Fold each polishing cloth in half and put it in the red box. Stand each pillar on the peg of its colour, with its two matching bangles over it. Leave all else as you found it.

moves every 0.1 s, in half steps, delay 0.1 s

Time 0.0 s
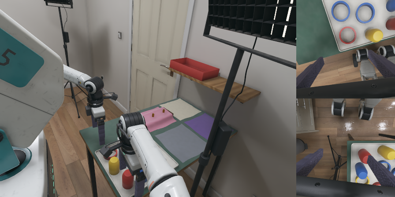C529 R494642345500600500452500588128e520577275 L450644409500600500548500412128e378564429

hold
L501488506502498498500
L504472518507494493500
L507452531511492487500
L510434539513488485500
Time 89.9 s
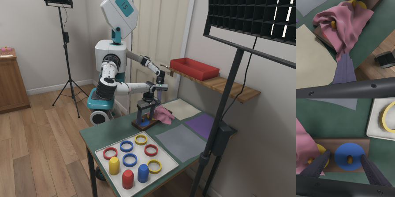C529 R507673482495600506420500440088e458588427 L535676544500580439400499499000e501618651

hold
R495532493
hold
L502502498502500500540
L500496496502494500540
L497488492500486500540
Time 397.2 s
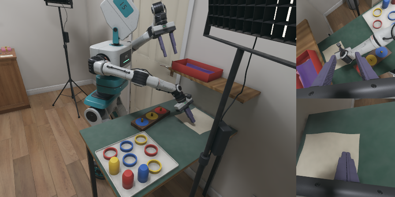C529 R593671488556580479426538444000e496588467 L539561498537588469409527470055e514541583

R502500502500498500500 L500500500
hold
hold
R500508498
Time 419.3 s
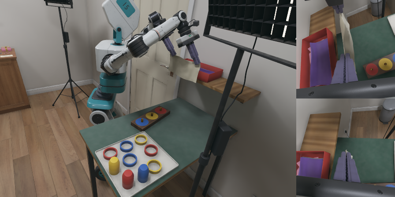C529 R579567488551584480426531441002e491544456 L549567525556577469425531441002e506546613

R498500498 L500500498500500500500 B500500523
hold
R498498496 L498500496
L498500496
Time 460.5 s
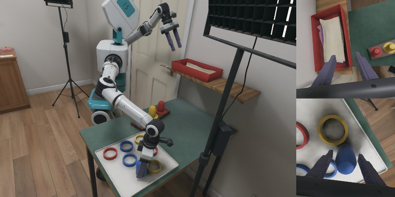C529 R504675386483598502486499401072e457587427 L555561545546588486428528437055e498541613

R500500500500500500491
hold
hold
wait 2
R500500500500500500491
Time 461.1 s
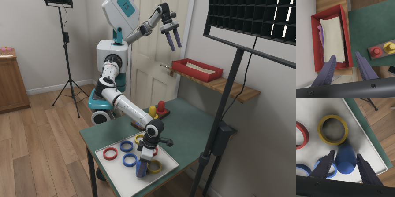C529 R504674386483598502486499401063e457587427 L555561545546588486428528437055e498541613

hold
R500500500500500500491
hold
hold
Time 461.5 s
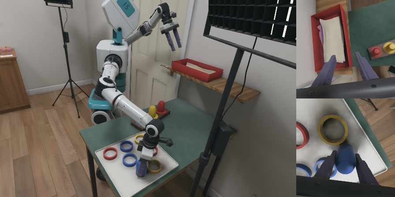C529 R504674386483598502486499401051e457587426 L555561545546588486428528437055e498541613

hold
R500500500500500500491
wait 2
R500478500
R500454502
R501432512502500498500
R500422526e470502501
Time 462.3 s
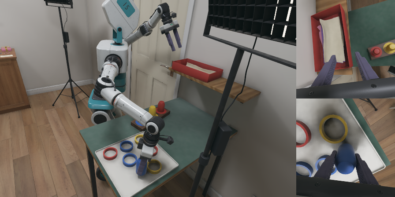C529 R504668386483599502486500401051e453587426 L555561545546588486428528437055e498541613

R497440552e462508500
R499464578e458508502
R499478592
R497486596
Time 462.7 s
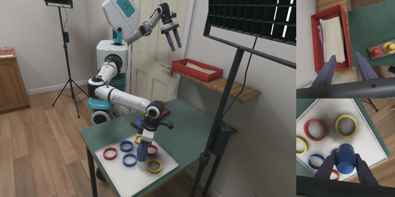C529 R504656399484599501487499401051e444588427 L555561545545588486428528437055e498541612

R497490596
R499488596
R499488598e486506503
R497490596e492510501
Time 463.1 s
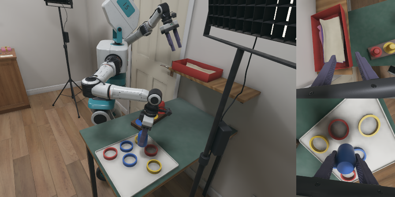C529 R503654417484599501487499401051e440588427 L555561545546588486428528437055e498541612

R497492596
R497494598
R497496598
R497500598
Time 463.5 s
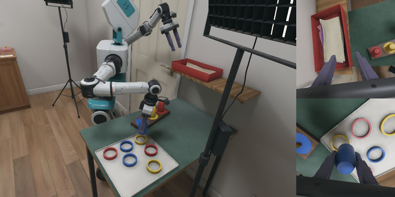C529 R503652438484599501486499401051e439589427 L555561545545588486428528437055e498541613

R497500596
R497500598e532500497
R497500596e542502498
R497502596e552498499
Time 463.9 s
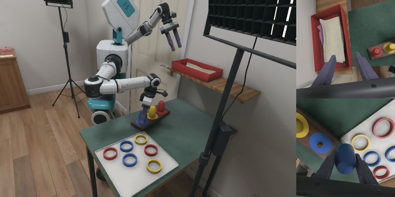C529 R502652461484599502486499401051e447588426 L555561545546588486428528437055e498541612

R497508594
R498516586
R499528554
R498536520
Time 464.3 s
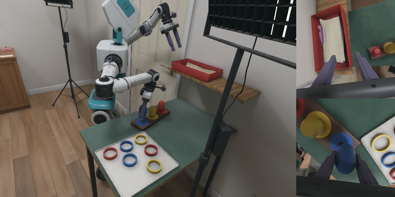C529 R502653479483599502486499401051e458587427 L555561545546588486428528437055e498541612

R500524504
hold
hold
R500500498
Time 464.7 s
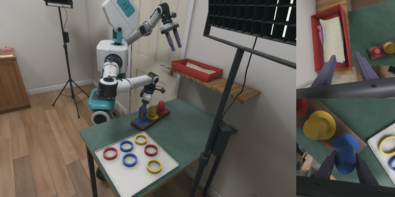C529 R502658482483599503486500401051e460587427 L555561545546588486428528437055e498541613

hold
R500504498
R500508498
R500512498
R500512500
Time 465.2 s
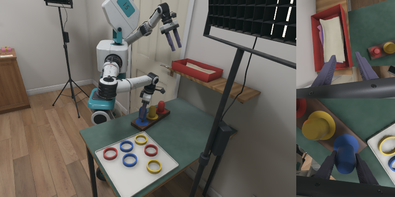C529 R502659481483599503486500401051e460587427 L555561545546588486428528437055e498541613

R500510502
R500510500
R500510500
R500510500
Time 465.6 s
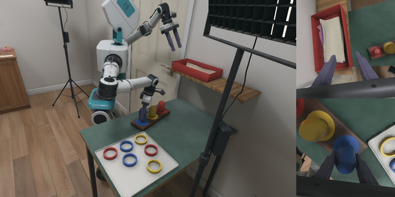C529 R502662481483599503486500401051e460587427 L555561545546588486428528437055e498541613

R500510500
R500510500
R500510500
R500512500
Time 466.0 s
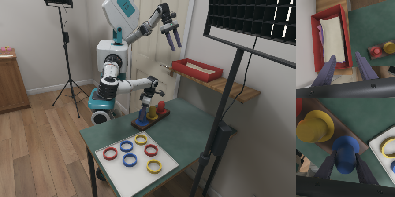C529 R502664481483599503486500401051e460587427 L555561545546588486428528437055e498541613

R500512500
R500510500
R500510500
R500510500
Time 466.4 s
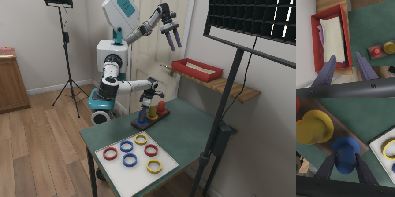C529 R502667481483599503486500401051e461587427 L555561545546588486428528437055e498541613

R500508500
R500504500
R500504500
hold
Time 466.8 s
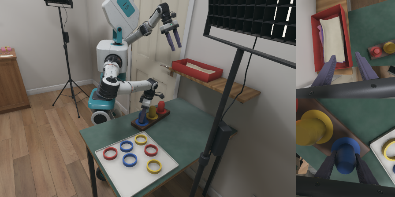C529 R502668481483599502486500401051e461587427 L555561545546588486428528437055e498541613

hold
R500500500500500500500
hold
hold
hold
R500500500500500500521
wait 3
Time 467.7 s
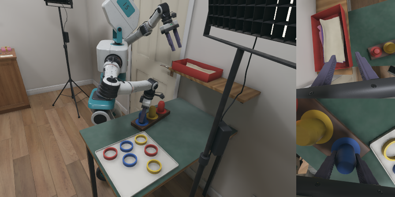C529 R502668481483598502486500401051e462587427 L555561545546588486428528437055e498541613

hold
hold
hold
hold
R500482500500500500518
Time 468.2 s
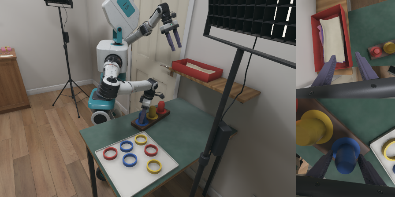C529 R502668481483598502486500401072e462587427 L555561545546588486428528437055e498541613

R500458500
R500434498500502500500
R498420496
R496420482
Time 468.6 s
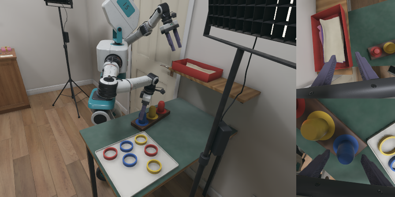C529 R502657481483599503485500401090e460587427 L555561545546588486428528437055e498541613

R493434463500502500500
R492464437502504500500
R490492419500506502500
R488506411500506502500e435512504
